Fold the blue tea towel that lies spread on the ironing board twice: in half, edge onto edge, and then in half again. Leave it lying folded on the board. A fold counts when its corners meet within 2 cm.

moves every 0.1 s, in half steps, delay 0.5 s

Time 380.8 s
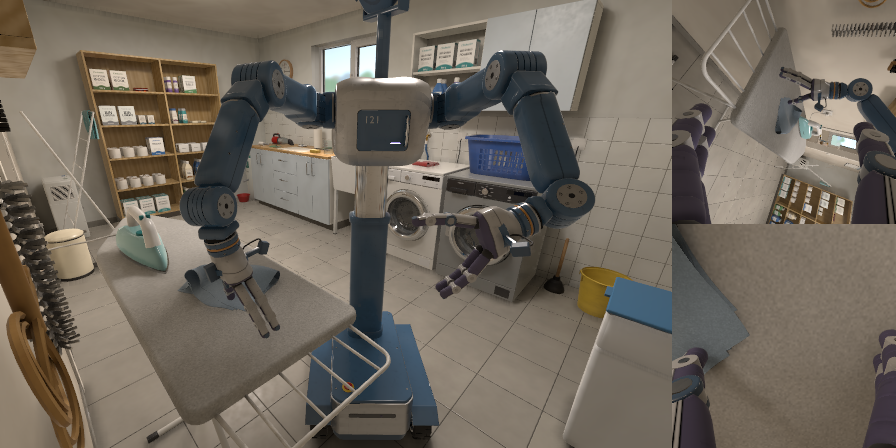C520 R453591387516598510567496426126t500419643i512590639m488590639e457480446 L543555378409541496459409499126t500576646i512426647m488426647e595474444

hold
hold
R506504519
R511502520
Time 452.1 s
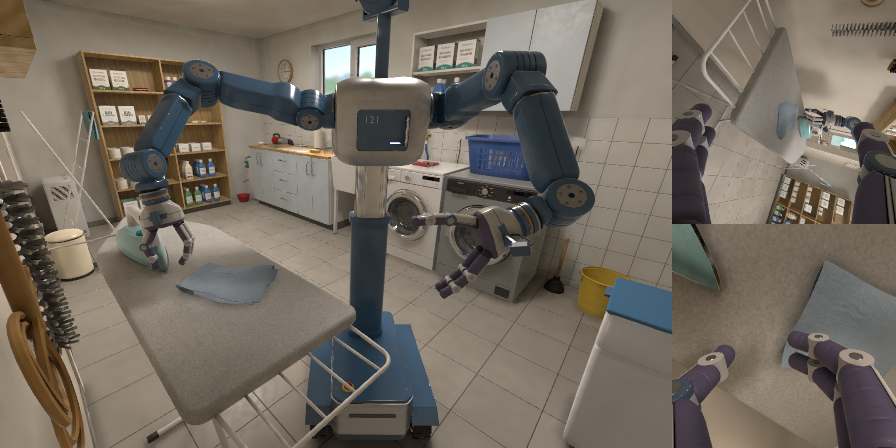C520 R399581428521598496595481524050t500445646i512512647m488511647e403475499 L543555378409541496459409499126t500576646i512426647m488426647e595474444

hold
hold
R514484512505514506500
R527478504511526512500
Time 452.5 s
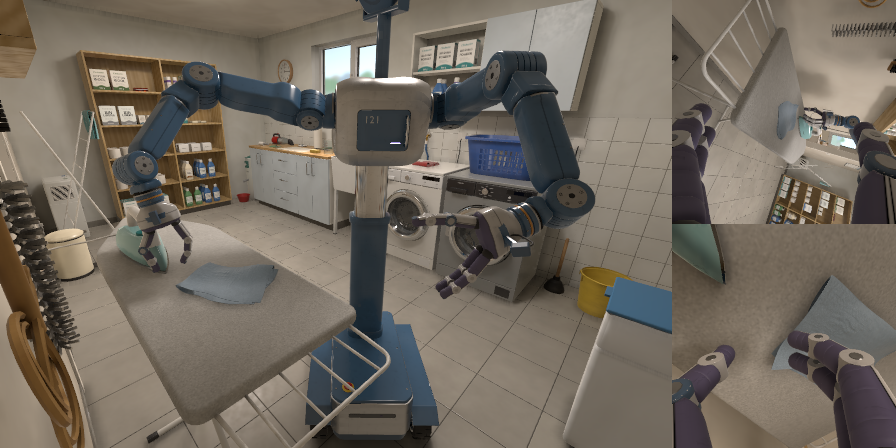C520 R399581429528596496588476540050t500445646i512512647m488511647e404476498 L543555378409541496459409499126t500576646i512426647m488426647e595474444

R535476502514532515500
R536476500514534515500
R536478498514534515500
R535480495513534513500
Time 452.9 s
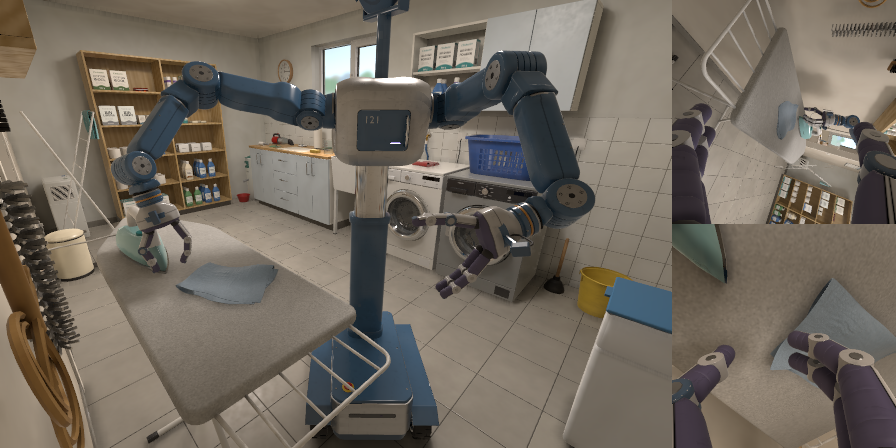C520 R399581428527596497590477537050t500445646i512512647m488511647e404476498 L543555378409541496459409499126t500576646i512426647m488426647e595474444

R539484493512534511500
R546486490510536510500
R552490484510536507500
R558494479509536504500
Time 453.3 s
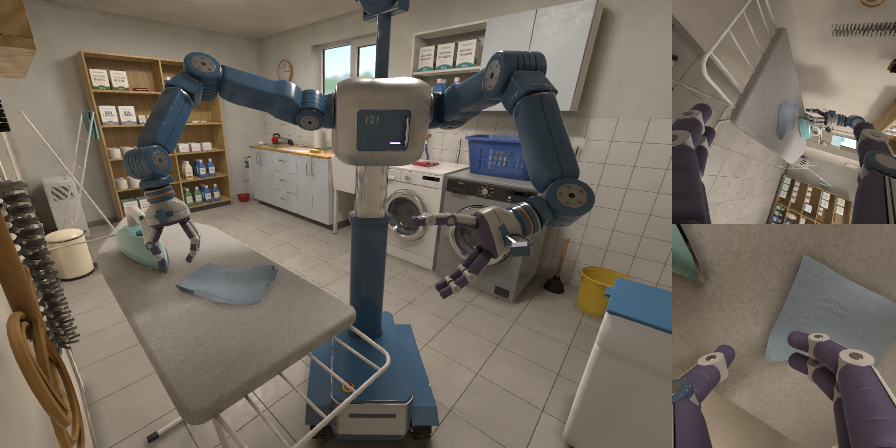C520 R406578425516599501598484514050t500445646i512512647m488511647e408469492 L543555378409541496459409499126t500576646i512426647m488426647e595474444

R561498478507536500500
R561498478507538500500
R560498476506538502500
R560498473504538501500
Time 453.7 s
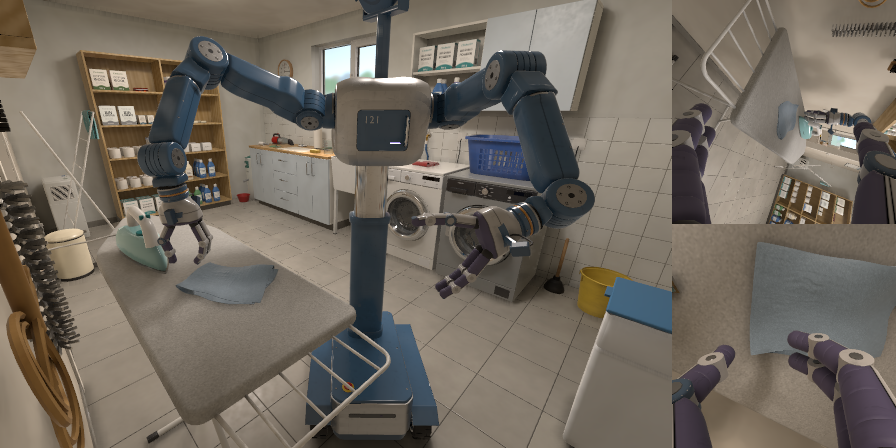C520 R416576420510599506599491488050t500445646i512512647m488511647e417462481 L543555378409541496459409499126t500576646i512426647m488426647e595474444

R562500472506538499500
R562500472506536499500
R566502467504534501500
R569508462504532501500
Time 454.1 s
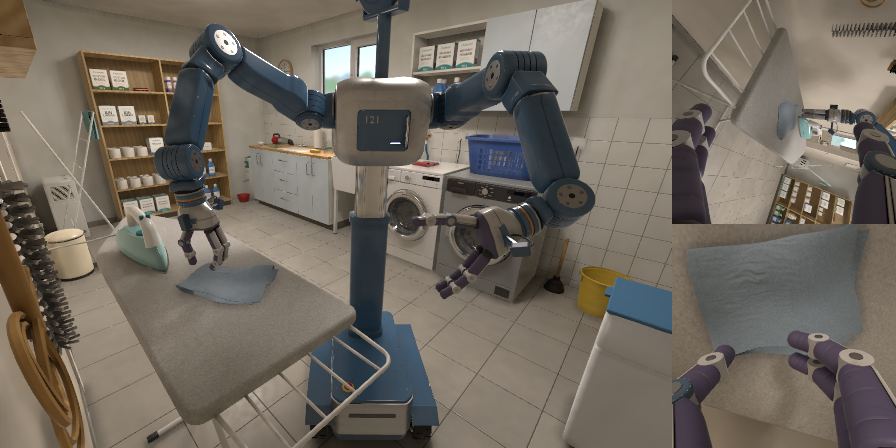C520 R429577413510599509593494463050t500445646i512512647m488511647e429459469 L543555378409541496459409499126t500576646i512426647m488426647e595474444

R571514459503524499500
R573518457501518498500
R571520456499512497500
R564520459499510497500
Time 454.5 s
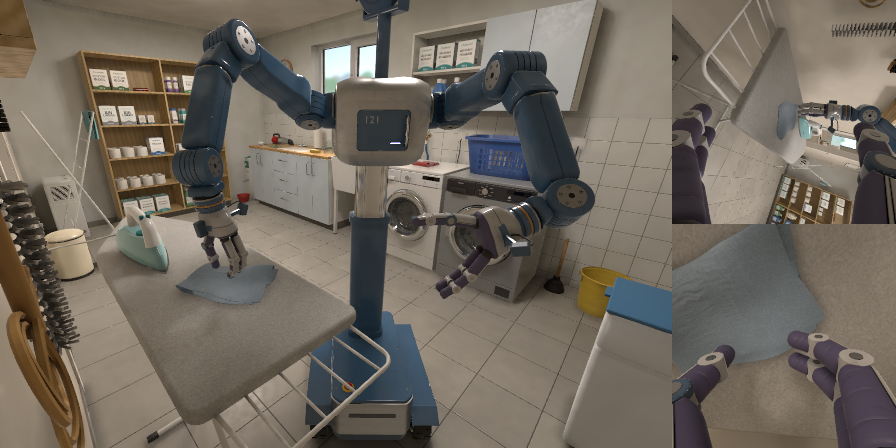C520 R443577406512599510580496441050t500445646i512512647m488511647e442458460 L543555378409541496459409499126t500576646i512426647m488426647e595474444

R555516465499510497500
R541512475499508497500
R522504489
hold
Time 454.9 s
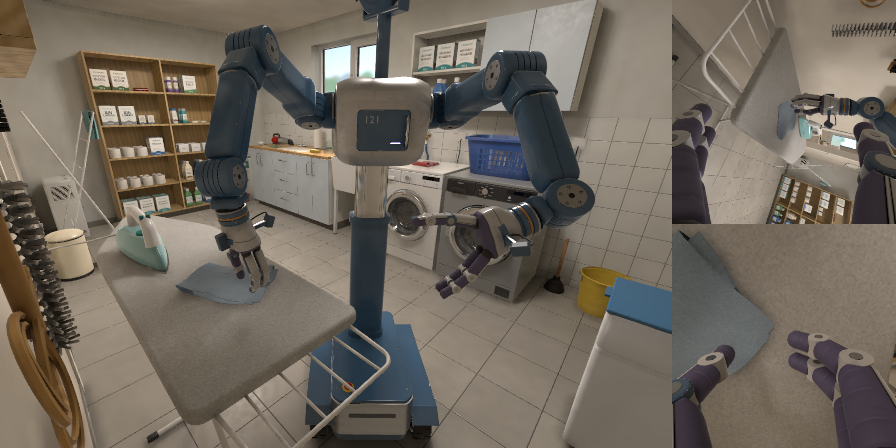C520 R458582396514599510571498430050t500445646i512512647m488511647e457464451 L543555378409541496459409499126t500576646i512426647m488426647e595474444

hold
hold
hold
hold
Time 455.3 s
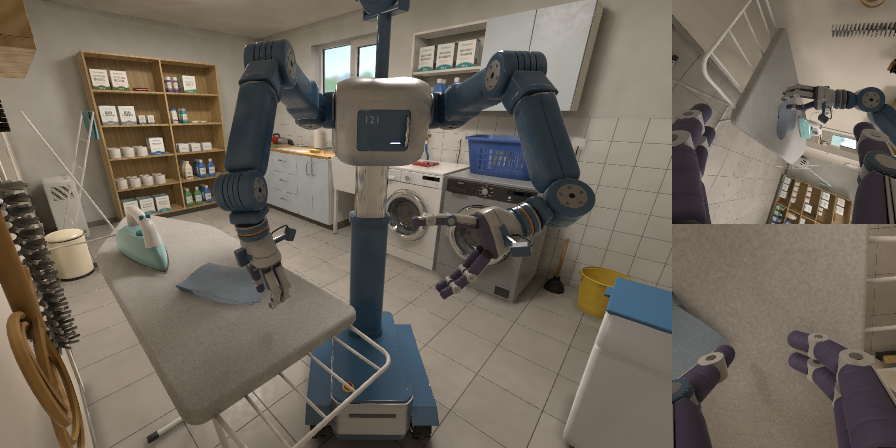C520 R468585390515598510568497426050t500445646i512512647m488511647e464469447 L543555378409541496459409499126t500576646i512426647m488426647e595474444

R496498502
hold
hold
hold
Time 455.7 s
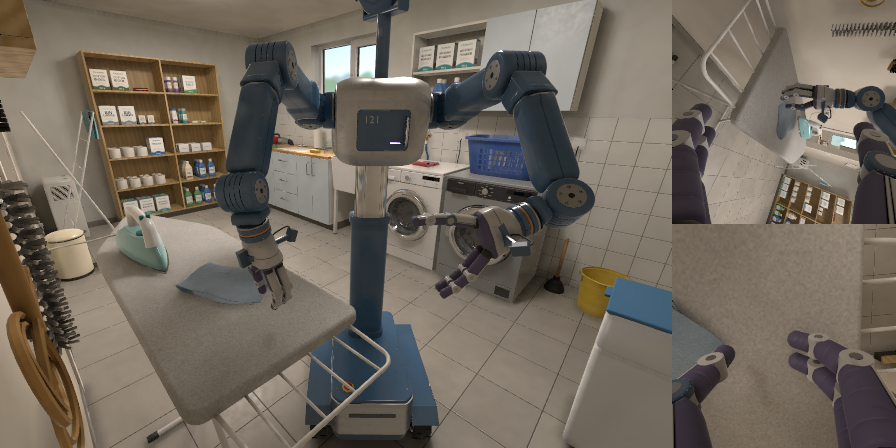C520 R468585390516598510568497426050t500445646i512512647m488511647e464469447 L543555378409541496459409499126t500576646i512426647m488426647e595474444

Rt500493500i500509500m500509500
Rt500500502i500510500m500510500
Rt500500502i500517504m500517504
Rt500499502i500517503m500517503
Rt500496501i500518503m500518503
Rt500495500i500518501m500518501
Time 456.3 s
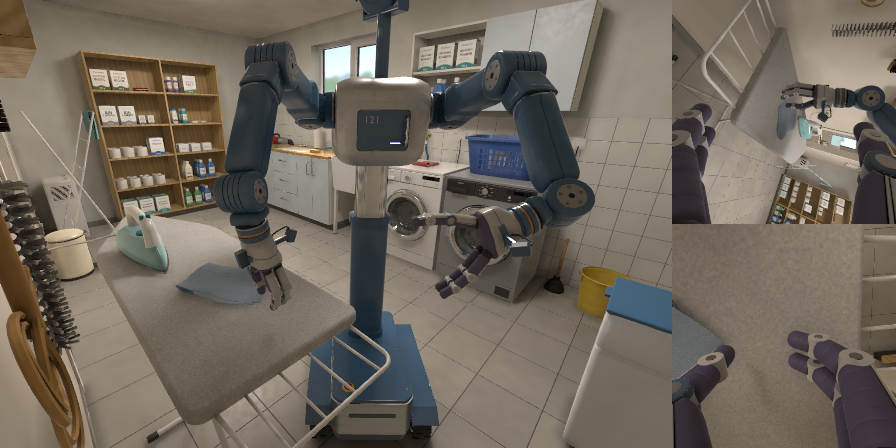C520 R467585389516598510568496426050t500444646i512512647m488511647e464470447 L543555378409541496459409499126t500576646i512426647m488426647e595474444

Rt500494499i500518500m500518500
Rt500493499i500518499m500518499
Ri500518498m500518498
Rt500495500i500518497m500518497
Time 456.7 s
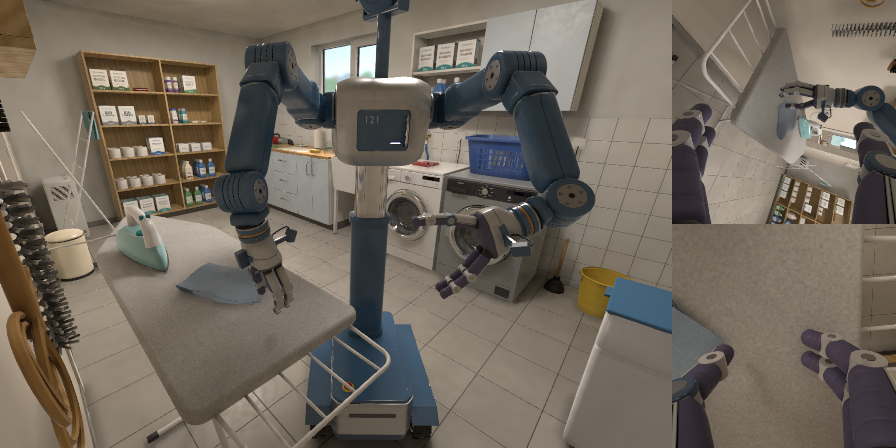C520 R467585389516598510568497426071t500442648i512529650m488529650e464470447 L543555378409541496459409499126t500576646i512426647m488426647e595474444

Rt500495499i500518496m500518496
Rt500494499i500518495m500518495
Rt500494498i500515495m500515495
Rt500494498i500512496m500512496
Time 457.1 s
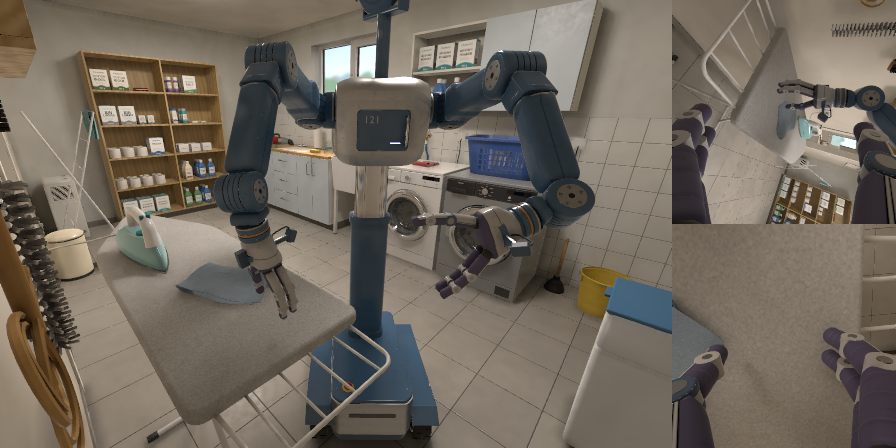C520 R467585389516598510568497426099t500434647i512550650m488550650e464470447 L543555378409541496459409499126t500576646i512426647m488426647e595474444

Rt500494498i500509497m500509497
R500498507t500495498i500507498m500507498
Rt500496498i500506497m500507497
Rt500498499i500506497m500507497
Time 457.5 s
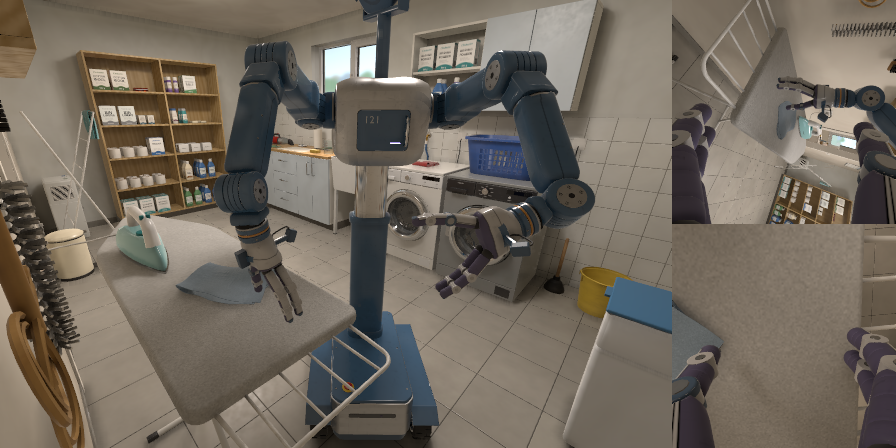C520 R467585389516598510568497426126t500428646i512571646m488571646e464470447 L543555378409541496459409499126t500576646i512426647m488426647e595474444

R499496504i500506497m500506497
hold
R499504504
R499516504
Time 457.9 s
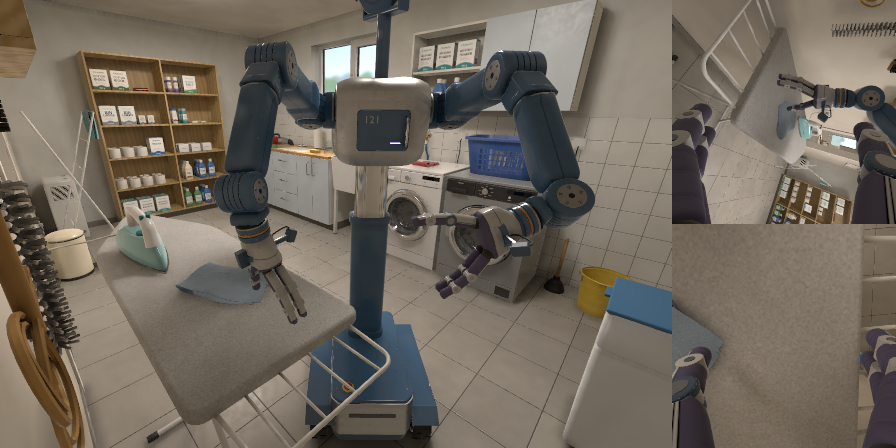C520 R467585390516598510568497426126t500421644i512583642m488583642e464469447 L543555378409541496459409499126t500576646i512426647m488426647e595474444

R498526506
R498528506
R499522504
hold
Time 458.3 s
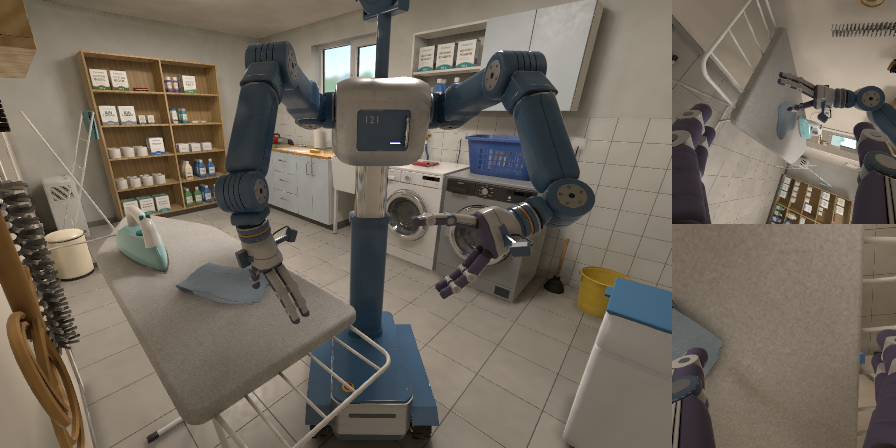C520 R467585390516598510568497426126t500419643i512589639m488589639e464470447 L543555378409541496459409499126t500576646i512426647m488426647e595474444

hold
R498496506
hold
hold
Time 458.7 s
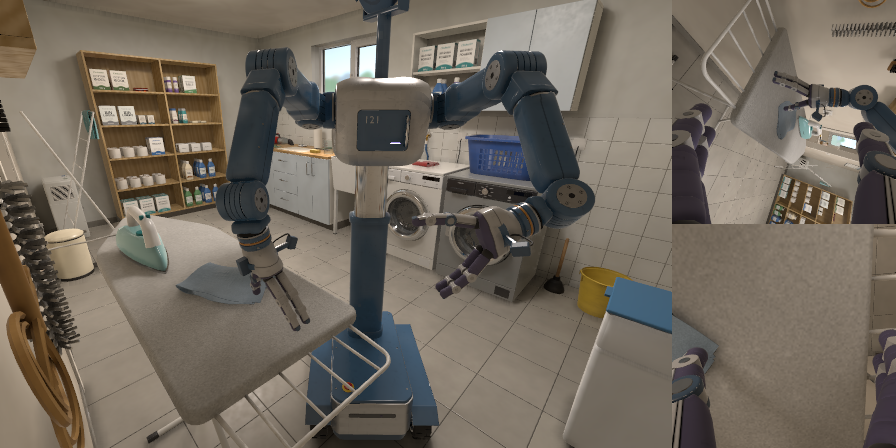C520 R467590389516598510568497426126t500419643i512590639m488589639e465474446 L543555378409541496459409499126t500576646i512426647m488426647e595474444

hold
R498504506
R497510508
R498514511
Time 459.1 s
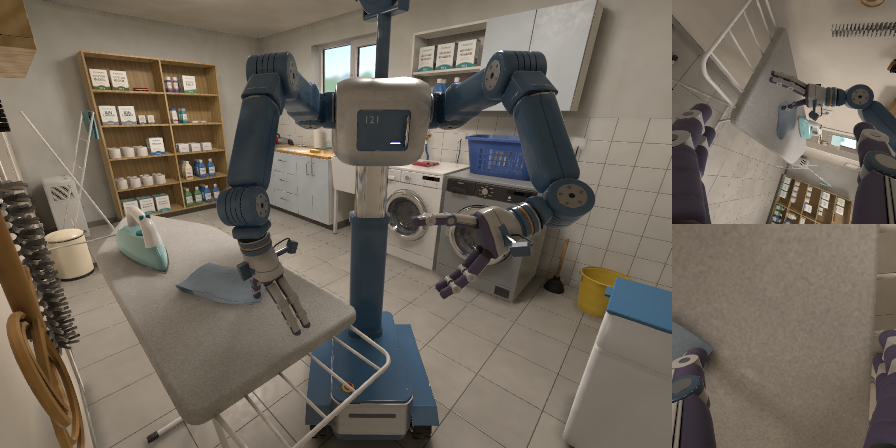C520 R467591389516598510568497426126t500419643i512590639m488589639e465475446 L543555378409541496459409499126t500576646i512426647m488426647e595474444

R497512508
R498506506
hold
hold
hold
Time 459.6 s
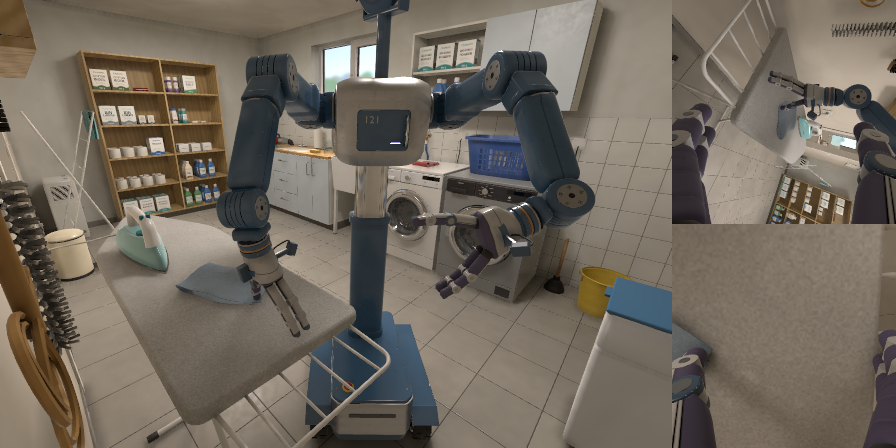C520 R467593390516598510568497426126t500419643i512590639m488589639e464476445 L543555378409541496459409499126t500576646i512426647m488426647e595474444

R494500505
R489498505
R488498504
R488498504
R488498504
